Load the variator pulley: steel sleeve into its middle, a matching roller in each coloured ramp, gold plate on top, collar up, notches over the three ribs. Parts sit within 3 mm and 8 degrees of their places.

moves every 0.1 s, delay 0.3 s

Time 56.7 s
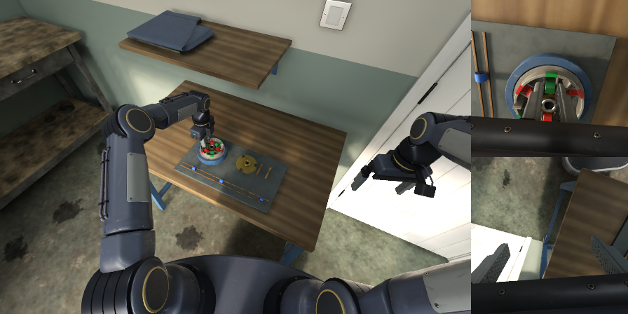C554 R598635317500600500401500511110e582536252 L468681401500600500545500589016e438591336

L545496479500473500500e522489499
L546502478500472500500e524493500
L547506477500472500500
L547509477500472500500
L545511479500472500500
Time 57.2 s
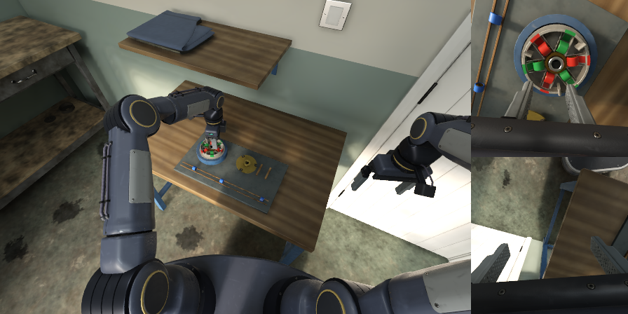C554 R598635317500600500401500511110e582536252 L483674394500600500511500599044e443583334

L542513480500472500500
L533514483500474500500
L526515487500477499500
L514512493500486499500
L506509496500494500500
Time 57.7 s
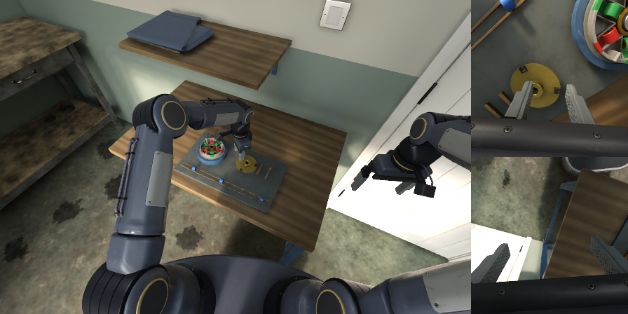C554 R598635318500600500401500511110e582536252 L507681383500600500461500592044e460581333

L501504498
hold
hold
hold
hold
